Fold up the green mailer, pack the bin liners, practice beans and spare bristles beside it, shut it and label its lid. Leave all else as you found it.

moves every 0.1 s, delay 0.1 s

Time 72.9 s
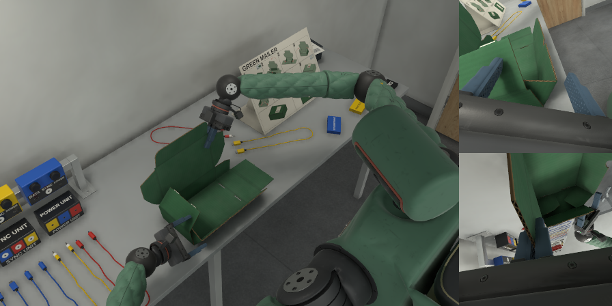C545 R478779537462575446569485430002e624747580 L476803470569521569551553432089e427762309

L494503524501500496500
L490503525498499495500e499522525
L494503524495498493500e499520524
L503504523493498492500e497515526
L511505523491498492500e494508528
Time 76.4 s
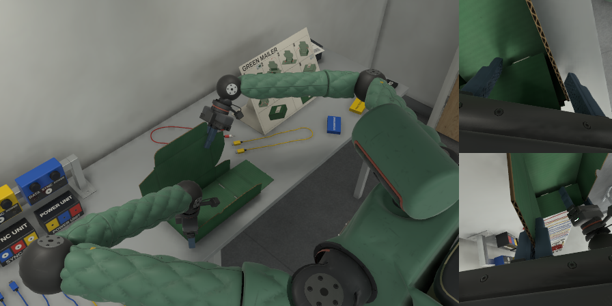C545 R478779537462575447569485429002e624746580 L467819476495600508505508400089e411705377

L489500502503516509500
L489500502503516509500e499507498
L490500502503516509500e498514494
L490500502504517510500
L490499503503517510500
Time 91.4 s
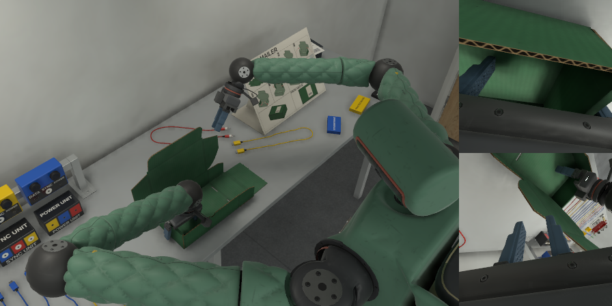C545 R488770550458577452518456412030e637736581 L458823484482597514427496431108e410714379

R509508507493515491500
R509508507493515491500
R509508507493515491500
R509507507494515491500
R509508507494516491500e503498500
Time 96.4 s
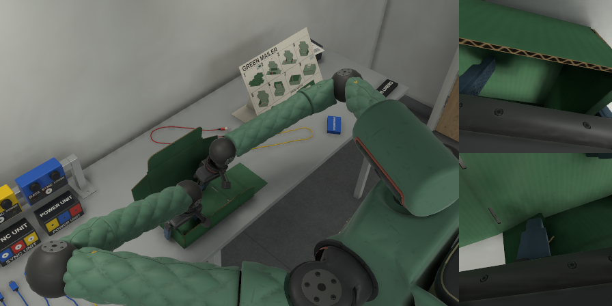C545 R474816522464593507432479430000e603743577 L458823484482597514427497431109e410714379

hold
hold
R502499501
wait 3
R516484497498500499500
R532468494496500497500
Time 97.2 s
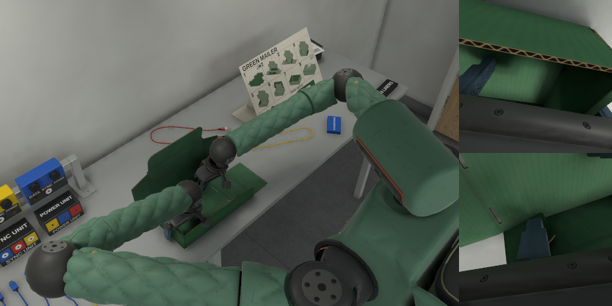C545 R475816522464593507432479430000e606742578 L458823484482597514427497431109e410714379

R540464493496500496500
R543468491496499494500e525481507
R548478488497499490500e519482505
R551484486499500487500e515484504
R553488485499500486500e515488503
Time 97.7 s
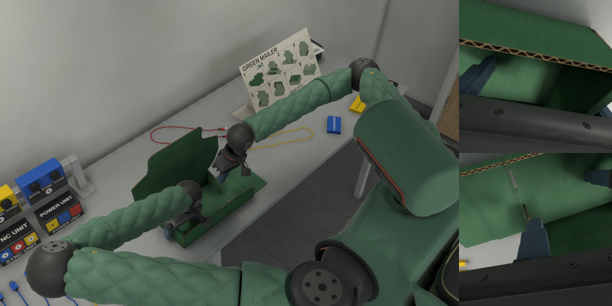C545 R497801517476597501430483431000e619733581 L458823484482597514427496431109e410714379

R553491485499500486500e514491502
R551501484499500487500e512497501
R546513485499500489500e511504500
R537528488500500492500e510515499
R524538493500500495500e506520498
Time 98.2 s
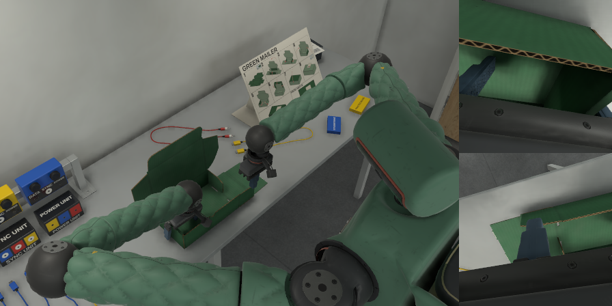C545 R523802509497600499427497431000e627732582 L458823484482597514427496431109e410714379

R505541504e499519497
R488534515
R483520522498500502500
R483506525496500504500
R481499524495500505500
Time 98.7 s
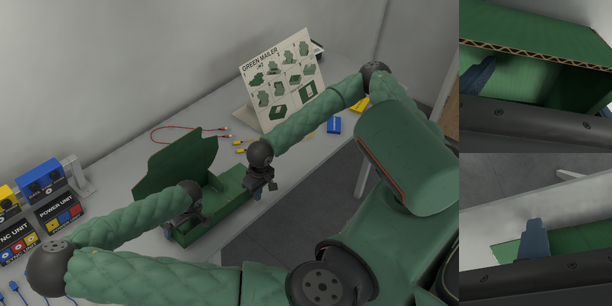C545 R522819515498600497427497431000e629739581 L458823484482597514427497431109e410714379

R477498519495500505500
R469502510496500505500e485504499
R462506501497500504500
R460506492495500502500
R462504484493499500500
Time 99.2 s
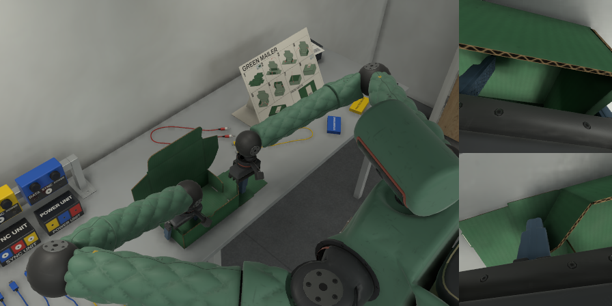C545 R506820521491599489428486432000e621742580 L458823484482597514427496431109e410714379

R467502473493499497500e457511493
R476502464494500495500e457510492
R489500462496500496500e467510492
R499499465497500498500e479508494
R503498478
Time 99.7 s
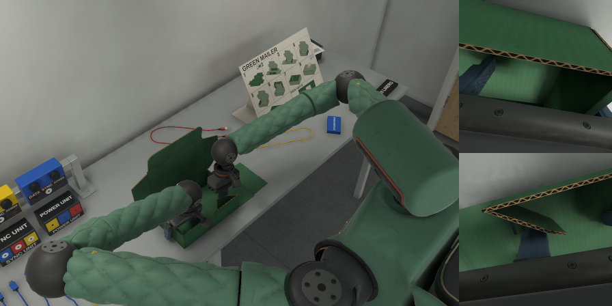C545 R493822505497598478428483433000e603746577 L458823484482597514427497431109e410714379

R501497495
R492489513501500502500
R486478525502500504500
R495466525504501508500
R507459521506501512500
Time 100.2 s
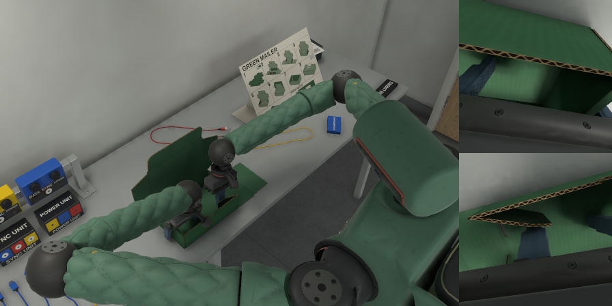C545 R489816508493598479428481433000e605742578 L458823484482597514427497431109e410714379

R518462523507501510500e536479510
R524471528506501505500e535480508
R529484534505501499500e532485505
R531496537504500495500e529490503
R533501540504500493500e528492502
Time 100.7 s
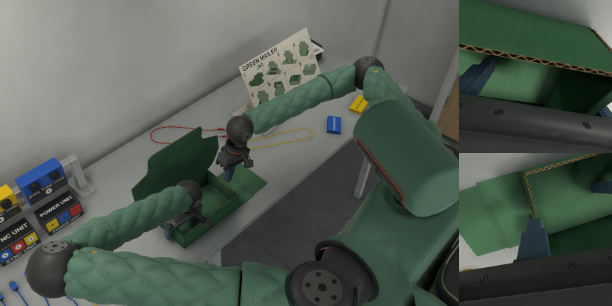C545 R502801526485598491429483432000e625732582 L458823484482597514427496431109e410714379

R534501540504500492500e526493501
R534501540504500492500e527492501
R533503538504500493500e525493500
R529514533504500494500e519500499
R524526527503500495500e512508498
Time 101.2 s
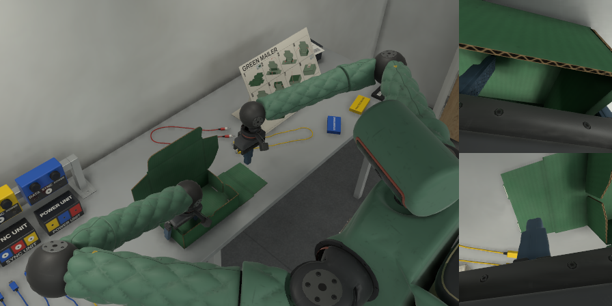C545 R520805546498600498427497431000e641728582 L458823484482597514427496431109e410714379

R517538518e507514498
R510541510e501516498
R505526503
R501508500
hold
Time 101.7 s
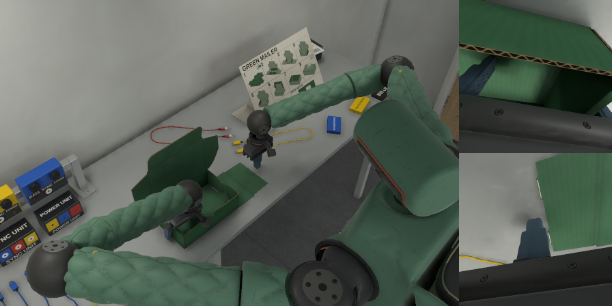C545 R525820552500600499427499431000e644733581 L458823484482597514427496431108e410714379

hold
hold
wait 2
R500498499
hold
hold
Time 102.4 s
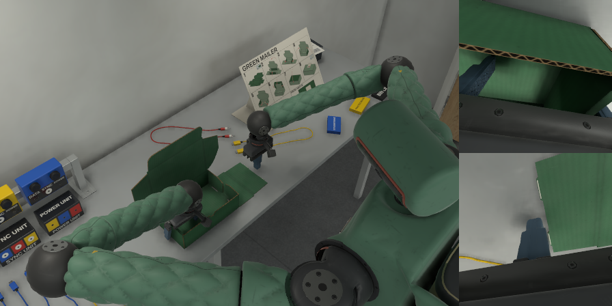C545 R525820552500600499427499431000e644733581 L458823484482597514427496431109e410714379

hold
R500502499 L500509498
R499506499 L500510498
R499507499
R500507499 L499511498
R500507498
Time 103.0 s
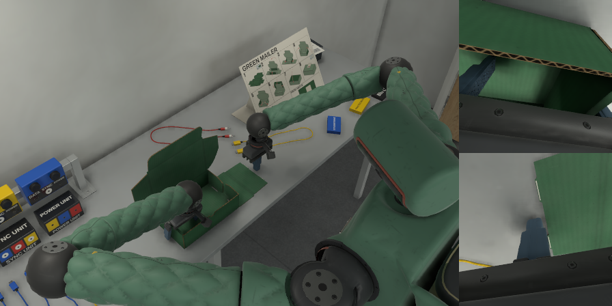C545 R525823552500600499427499431000e643735581 L458823484482597515427497431109e410714379

R499506498
R497504497
R496501496
R496500495
R496500494
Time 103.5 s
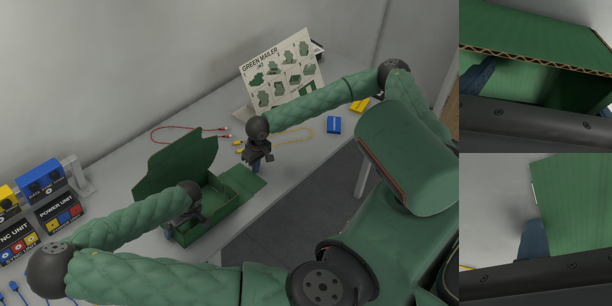C545 R523825550500600500427500431000e641736581 L458823484482597515427497431108e410714379

R496499495
R497498495
R497495495
R496493495 L500510499497500503500
R496490495
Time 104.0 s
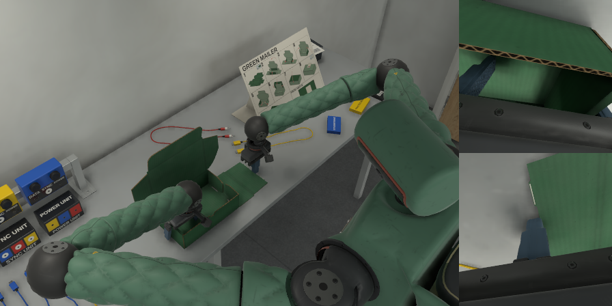C545 R523824550501600500427501431000e641736581 L458823484483597515427497431108e410714379

R495488494
R494487493
R493487492
R492486491
R491486490e489495501
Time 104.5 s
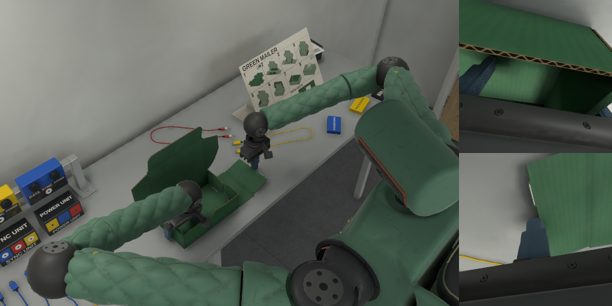C545 R522817549501600500427501431000e640734581 L458823484482597514427497431108e410714379

R490487489
R488488488
R487490486
R487494486
R488498487
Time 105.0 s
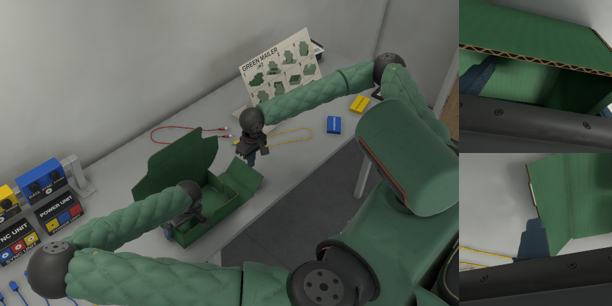C545 R517811544501600500427500431000e635731582 L458823484483597515427497431109e410714379

R489500489
R494498493 L499510498
hold
R501498499
hold
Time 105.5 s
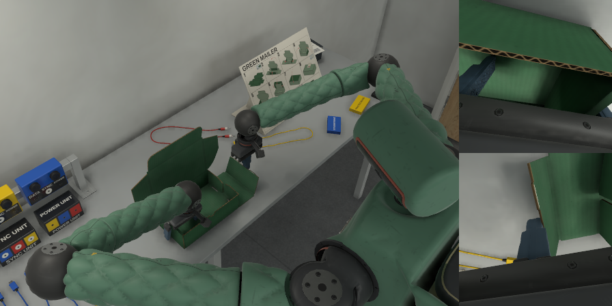C545 R514810542500600499427500431000e632732582 L458823484483597515427498432109e410714378

R500499499
hold
R502502501498500502500
R505507506493500507500
R507510511489500511500
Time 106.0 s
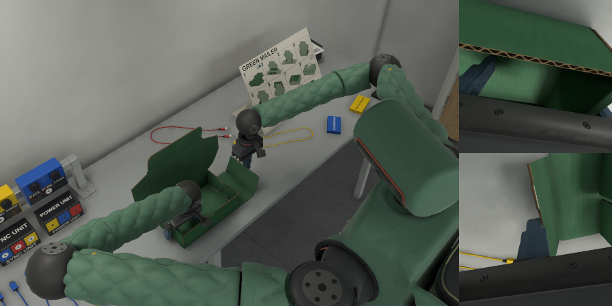C545 R515812543496600495428493431000e637733581 L458823484483597515427498432109e410714379

R509511513488500513500
R509510512488500513500
R508508511488500513500
R506508510487500513500e529508494
R503508506488500513500
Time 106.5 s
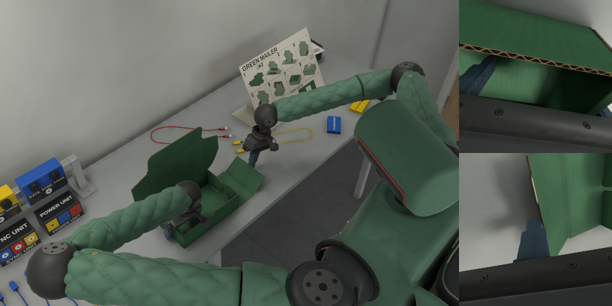C545 R520817549473592472433461437000e657738578 L458823484483597515427497431109e410715378

R500507504488500513500
R500507503488500512500
R497506501488500513500
R493505495488500513500
R488504490490501510500
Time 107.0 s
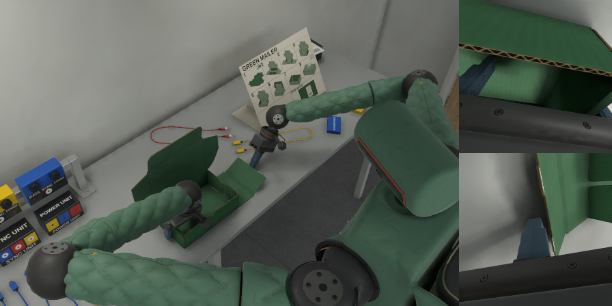C545 R518821550453575453446433448000e666746574 L458823484483597515427497432108e410715378

R484502485
R482499482499500501500
R482499481e478505504
R482498480e477504504
R487490487e485501503
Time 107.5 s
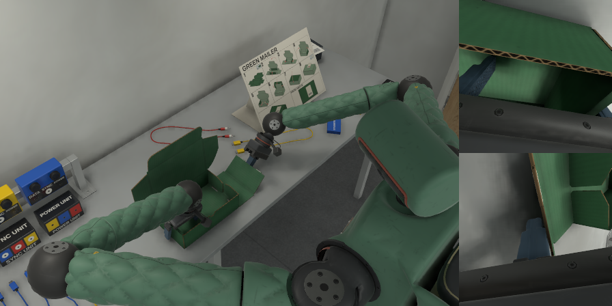C545 R510822542449570450449429452000e659749575 L458823484483597515427497432108e410714379

R493480493e492495503
R495476493e493494503
R491475490e489494504
R487475486
R486480486
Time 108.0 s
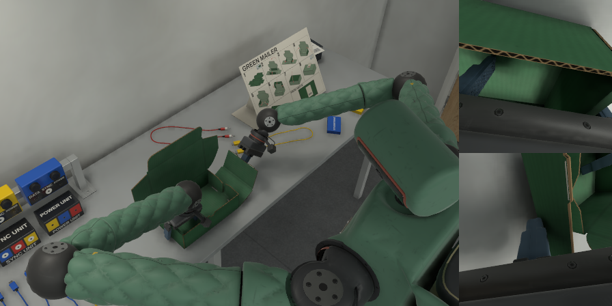C545 R505810538449571450449429452000e656746577 L458823484483597515427497432108e410715378

R491489491
hold
hold
hold
R500502499500500501540
R500503499500500500540
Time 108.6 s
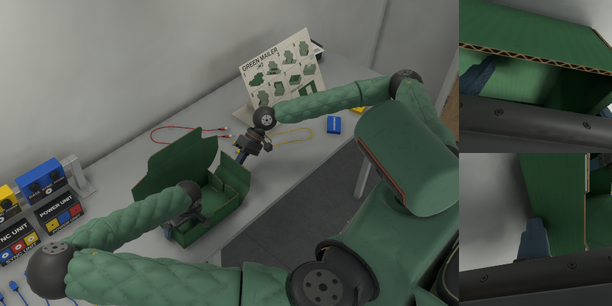C545 R503808536449570450449429452000e654745577 L458823484483597515427497432108e410715379

R499503499500500500540
R497501497500500500538
R490498490
R482495482
R478495477
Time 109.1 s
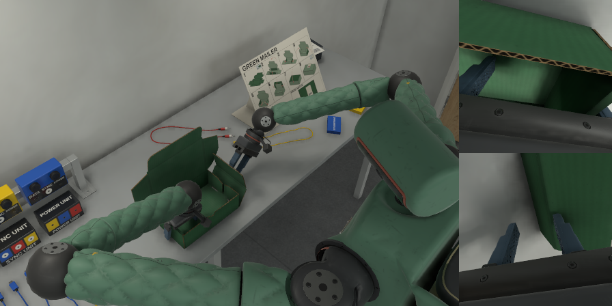C545 R500808533449570450449429452050e649747578 L458823484483597515427497432108e410715379

R478495477502500499500e468501503
R479496477506501499500e467494504
R480496479511503498500
R487500484515504497500
R494503491518504496500
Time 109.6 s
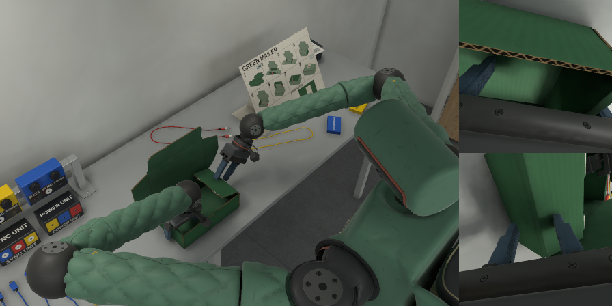C545 R489806523449576460446436446050e635742580 L458823484483597515427497432108e410714379

R498505496519504496500
R499505497519504496500
R499505498519504496500
R499506498519505496500
R499508499519505496500
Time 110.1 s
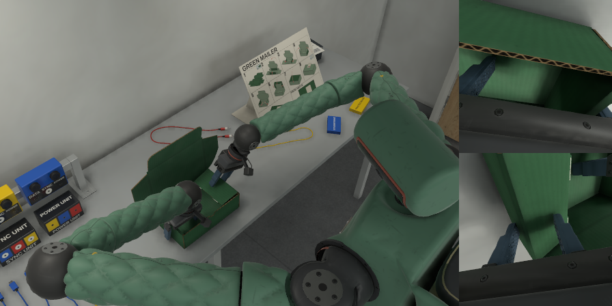C545 R487808521453588492438461432050e623739581 L458823484483597515427498432109e410714379

R500511499518504497500e469500497
R500513499518504497500
R500515499519505497500
R500515499518505497500
R500515500517504497500
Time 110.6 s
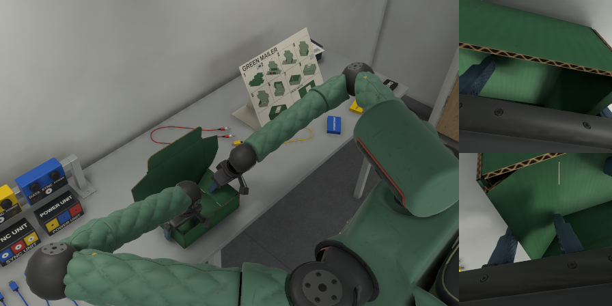C545 R487814521460587527430489430050e607740578 L458823484483597515427498432109e410715379

R500511500510502498500
R501504500503501500500
R501501500
hold
R502500500499500500490
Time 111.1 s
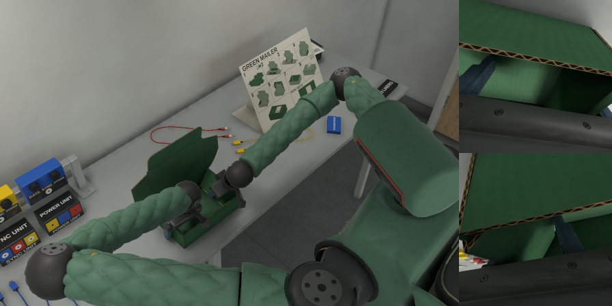C545 R487818521462584539428500431051e602742577 L458823484483597515427498432109e410715379

R505500503500500500490
R509501506500500500490e508498502
R509501506499500500490
R507499506499500500462
R506499505
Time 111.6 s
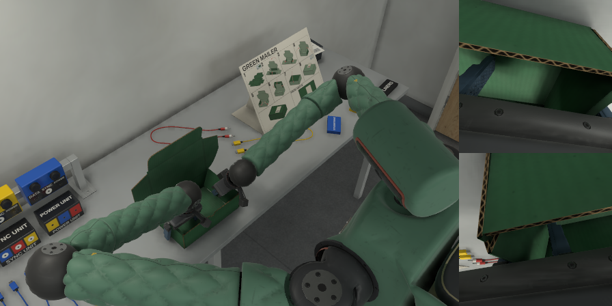C545 R489819523462584538428499431025e606741578 L458823484483597515427498432110e410715379

R502498501
hold
hold
hold
R500504499500500500506
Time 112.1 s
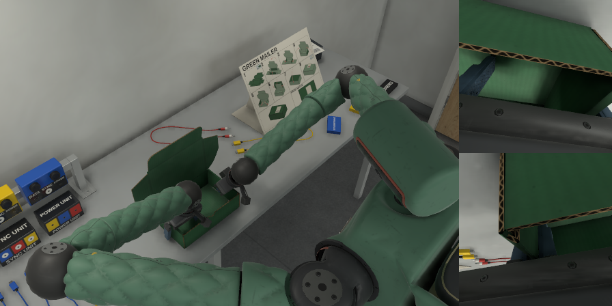C545 R491819524463584539428500431008e607741578 L458823484483597515427498432109e410714379

R500510499
R501515499
R501518499499500500506
R500520499
R500520500e498509498
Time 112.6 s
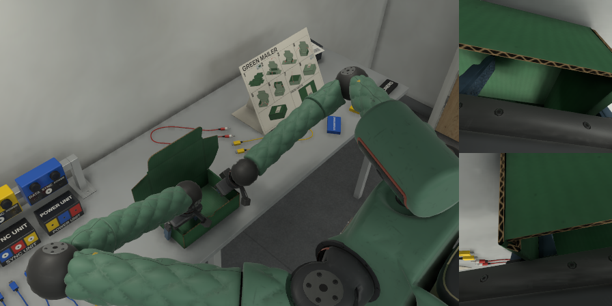C545 R491820524464585538428500431010e607742578 L458823484483597515427498431109e410715379

Re498508498
hold
hold
hold
hold
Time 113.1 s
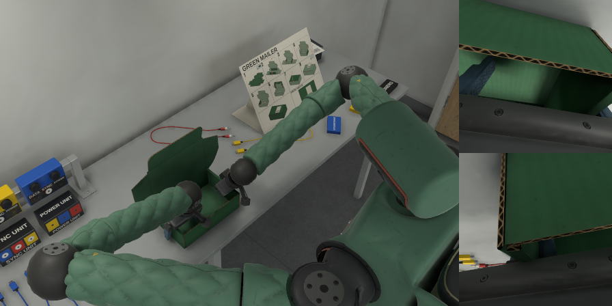C545 R491821524465586537428500431009e606741578 L458823484483597515427498431109e410715379

R499516501503500503525
hold
hold
R499515502504500504500
R500514503506501502500
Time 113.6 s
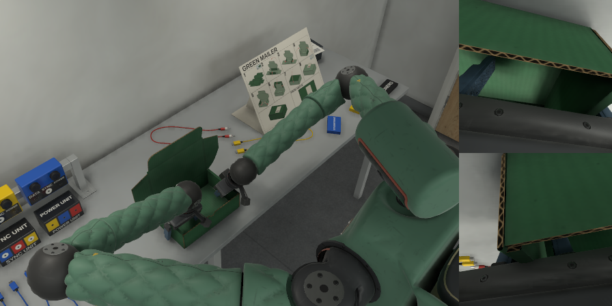C545 R491822523465587535428499431034e607741578 L458823484483597515427498431109e410715379

R502514505510502499500
R502514506510503498500
R500514504508503500500
hold
R499514503
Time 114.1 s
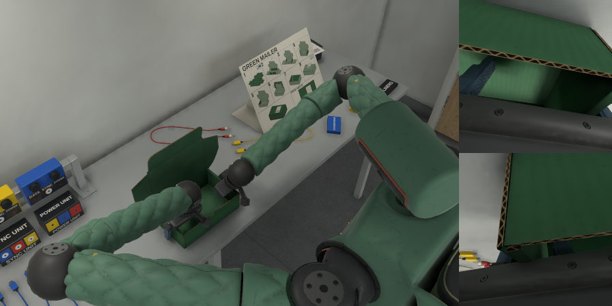C545 R492821524470587540427506431034e604741578 L458823484483597515427498431109e410715379

hold
hold
R505494495505501504540 L501488497e502489510
R511473487503501505540 L503465496e502476506
R515454482502500507539 L506446496498499503500e502468500
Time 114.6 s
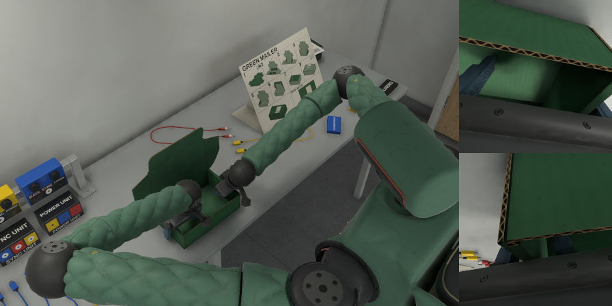C545 R494815521467586540427504432070e605740578 L458815484481597513428495431110e410710379

R519448482500499506500 L508443494499500502500e502470496
R527455493500497503500 L505450493500504501500e500476487
R533469509499494500500 L499461493502509500500e500485480
R536484525499491497500 L494477493504513500500e499492474
R538494534500490496500 L491487493504516500500
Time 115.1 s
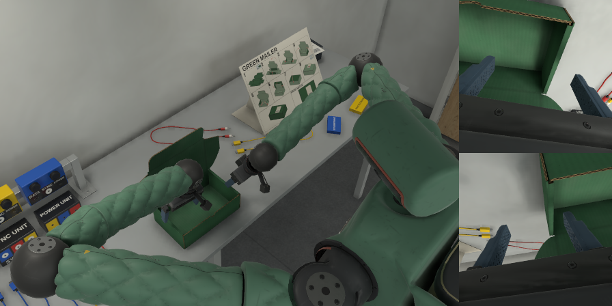C545 R510797525462586535435502424077e624728582 L458794480483597519418497443110e410698368

R540498537500490496500e569486500 L491491492504518499500
R541499537500490496500e566487495 L491491491505518499500
R540498536501490496500e564489492 L492490490505518499500
R541498536501490496500e564489489 L492490490505518499500
R541499537500489495500 L492490490505518499500
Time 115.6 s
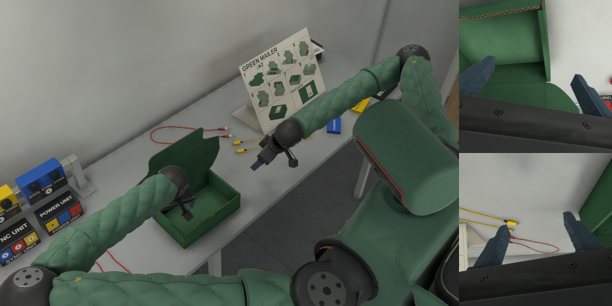C545 R530797543462588529450507414077e662721579 L454789476492595531405502470110e411697349

R539498537500490495500 L492491490505517499500
R539498537500490496500 L491491491505517499500
R540499536500490496500 L491491491505518499500e503503475
R540498535500490495500 L492490490505518499500e504502478
R540498536501489495500 L491490489505518500500e504503478
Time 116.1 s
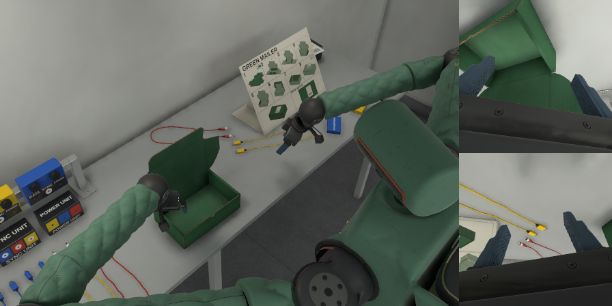C545 R552796563465591521468510406077e693717567 L449784472506592540400505503110e413699333

R540498536501489496500 L491491489505518500500e504506479
R539497536501490496500 L492490490505517499500e504506482
R540498537500490495500 L492490489505518499500e504507483
R539497535500490496500 L492489489505518499500
R540497536500489496500 L491490489505518499500
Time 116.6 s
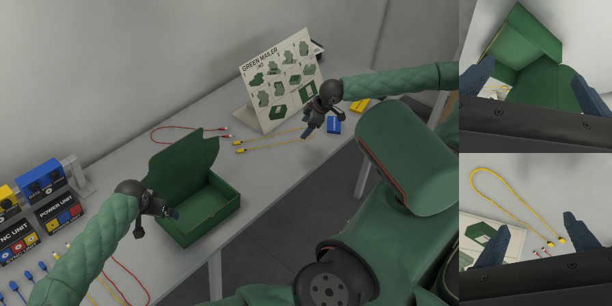C545 R576795585468594514490511401077e713717554 L444779466523587544408504540110e416702320

R540498536501489495500 L492491489505518499500
R541497537501490495500 L492490488505518499500
R541497536501490496500 L492489488505518499500
R540497535501490496500 L492490488505518499500
R539497535500490495500e506504495 L493491489504516499500e499502499
